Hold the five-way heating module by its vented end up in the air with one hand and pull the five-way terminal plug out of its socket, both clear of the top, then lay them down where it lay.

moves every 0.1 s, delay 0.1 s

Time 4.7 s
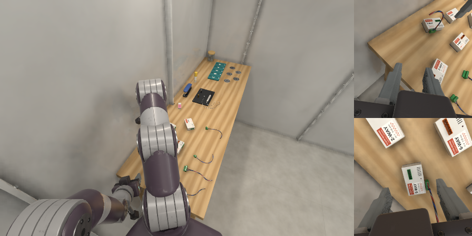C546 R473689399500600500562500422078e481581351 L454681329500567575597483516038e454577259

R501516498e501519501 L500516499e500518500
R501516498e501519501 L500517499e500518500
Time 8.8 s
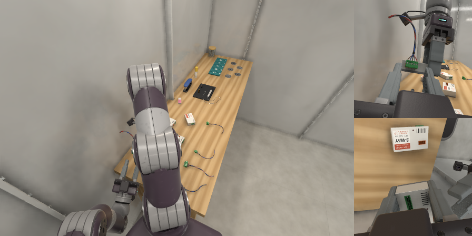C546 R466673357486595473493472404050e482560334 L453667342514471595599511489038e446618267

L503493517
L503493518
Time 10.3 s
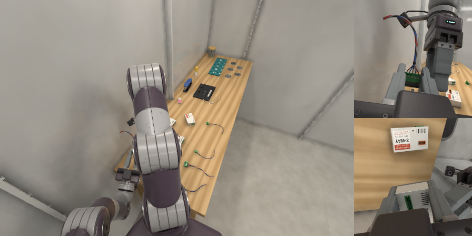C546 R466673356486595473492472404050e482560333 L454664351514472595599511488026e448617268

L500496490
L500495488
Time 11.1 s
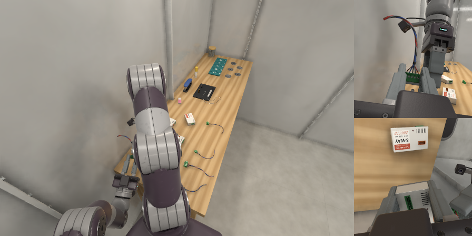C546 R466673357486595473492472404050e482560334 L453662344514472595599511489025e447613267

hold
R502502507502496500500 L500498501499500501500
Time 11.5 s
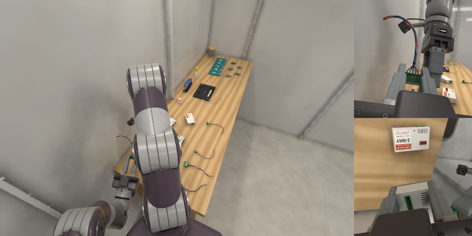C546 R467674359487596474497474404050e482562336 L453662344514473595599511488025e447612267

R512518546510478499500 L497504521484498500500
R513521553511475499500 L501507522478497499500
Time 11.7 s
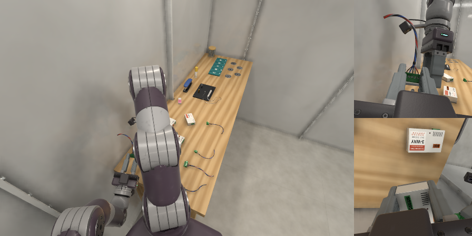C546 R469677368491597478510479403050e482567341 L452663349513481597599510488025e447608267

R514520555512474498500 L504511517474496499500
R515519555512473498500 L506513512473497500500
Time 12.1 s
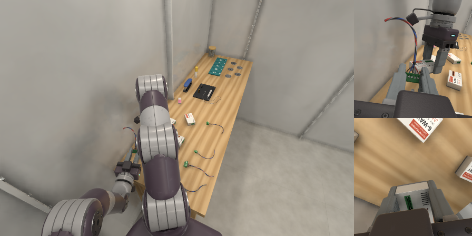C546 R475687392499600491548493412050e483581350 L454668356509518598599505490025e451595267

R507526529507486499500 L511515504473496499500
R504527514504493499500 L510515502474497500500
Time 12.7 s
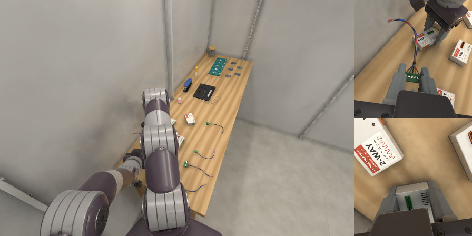C546 R477702403501600499562499422050e483594355 L460677358503565576600500496025e456588267

R501500498
hold
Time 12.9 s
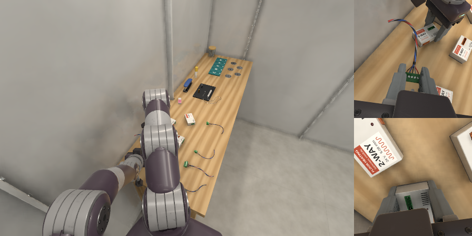C546 R477702403500600500562499422050e483594355 L460678358503567574600500496025e456588267

hold
hold
R500500499501499500524
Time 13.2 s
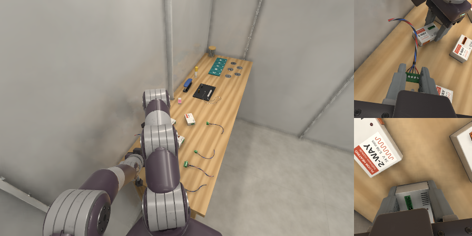C546 R477702403500600499562499422050e483594355 L460678358503567574600500496025e456588267

hold
R501500499500500499500
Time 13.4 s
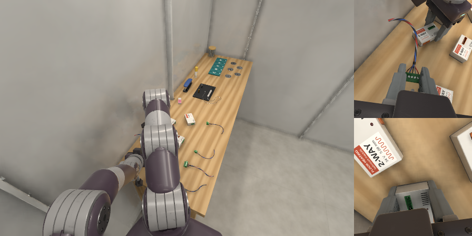C546 R477703403500600500563500422072e483594355 L460678358503567574600500496025e456588267

hold
R500497499 L500500499
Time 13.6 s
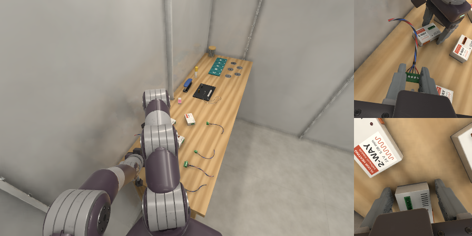C546 R478703403501600500562499422074e483594355 L460678358503567574600500496025e456588267

R500491498 L500506505
R501483498 L500514512
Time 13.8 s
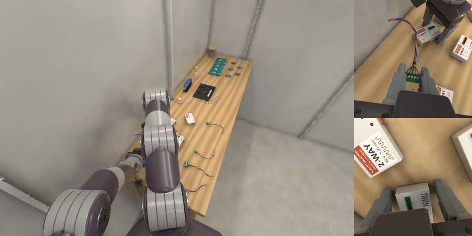C546 R477702403501600500562499422074e483593355 L460678359503567574600500496025e456589268

R501473499502500501500 L500524520
R500464500503500501500 L500531526
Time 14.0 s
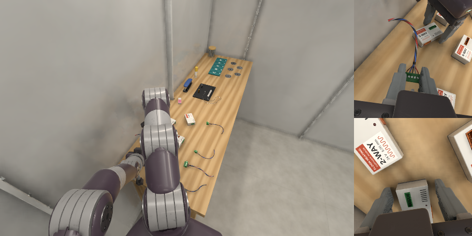C546 R478698403501600500563500422074e483588353 L460682363503567574600500496025e456597271

R500456500506500501500 L500532526
R500452501509500501500 L500529521
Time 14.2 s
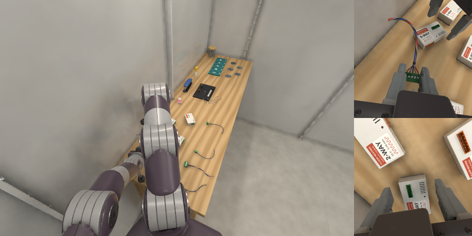C546 R477689403500600504563503422074e484580350 L460690369503568573600500496025e456609273

R500459500508500501500 L500521511
R500470499505500501500 L500512502
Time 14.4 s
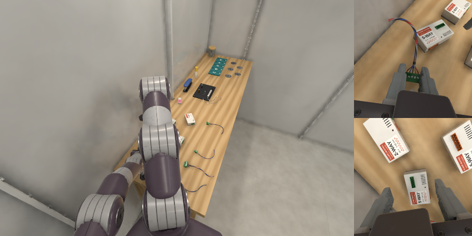C546 R477679404499599512562510423074e484572345 L460697373503568573600500497025e456617274

R500484500 L500506499
L500502499500500500519
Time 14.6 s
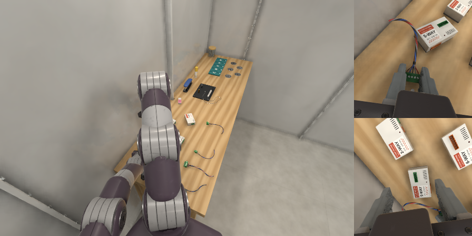C546 R477674404498599515562512423074e485570344 L460699374503567574600500497025e456619274

L500500499500500500500
R501499499
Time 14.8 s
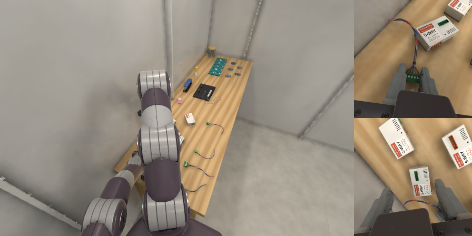C546 R477674404498599514562512423074e485570344 L460699374503567574600500497044e456620274

L500499499
L500498498
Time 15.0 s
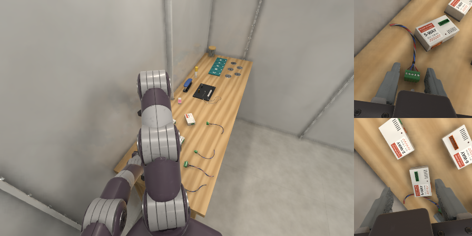C546 R477674404498599514562512423074e485570344 L460699374503567574600500497044e456620274

L500494496
L499489493
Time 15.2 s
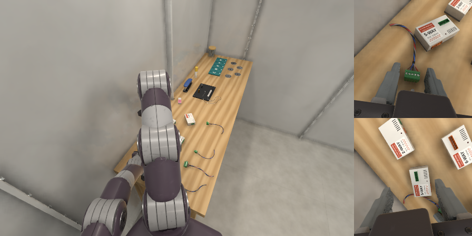C546 R477674404498599514562512423074e485570344 L460699374503567574600500497044e456618274

L499481488
L499473483
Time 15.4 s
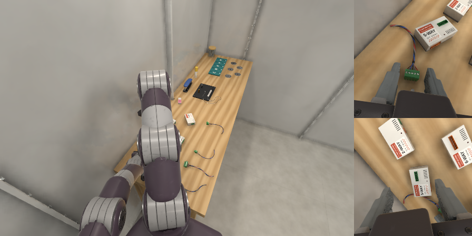C546 R477674404498599514562512423074e485570344 L460696372503567574600500497044e456612274

R500498498501500500500 L499465479
L499460477
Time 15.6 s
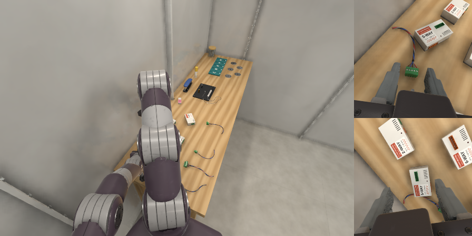C546 R477674404498599514562512423074e485570343 L460690368503567574600500496044e456602272

L500465480
L500475486
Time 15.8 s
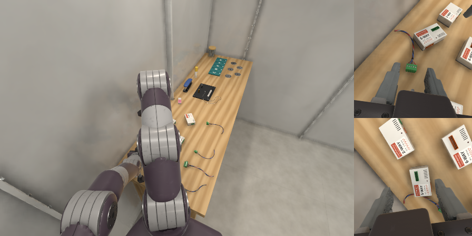C546 R477674404498599515562512423074e485570344 L459681364503566575600500497044e456592269

L500487492
hold
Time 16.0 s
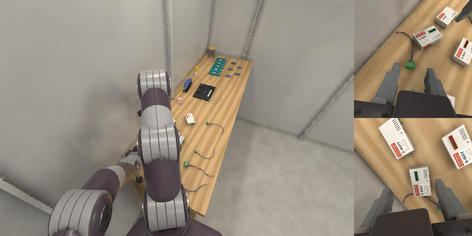C546 R477674404498599515562512423074e485570344 L459677361503567575600500496044e456589268

L500499499
hold
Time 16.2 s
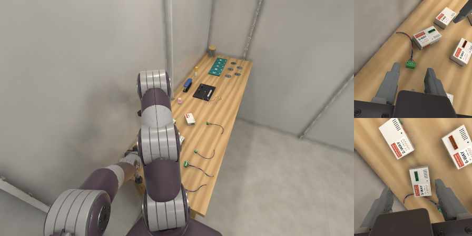C546 R477674404498599515562512423074e485570344 L459676361503567574600500496044e456589268

hold
hold
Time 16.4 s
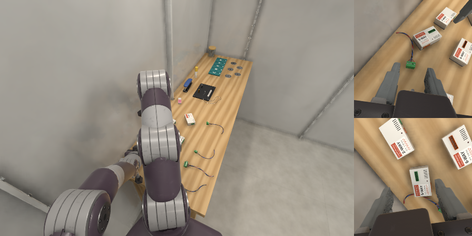C546 R477674404498599515562512423074e485570344 L459676361503567574600500496044e456589268

hold
hold
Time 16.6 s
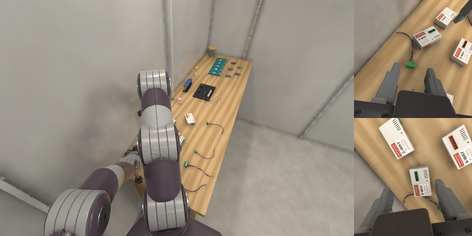C546 R477674404498599515562512423074e485570344 L459676361503567574600500496044e456589268

hold
hold
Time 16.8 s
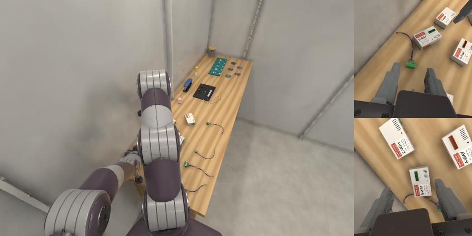C546 R477674404498599515562512423074e485570344 L459676361503567574600500496044e456589268

hold
hold
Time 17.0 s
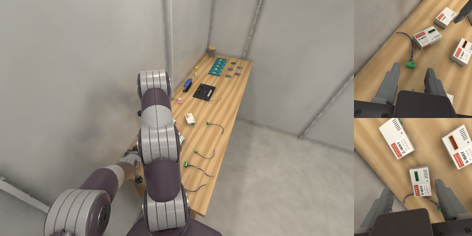C546 R477674404498599515562512423074e485570344 L459676361503567574600500496044e456589268

done
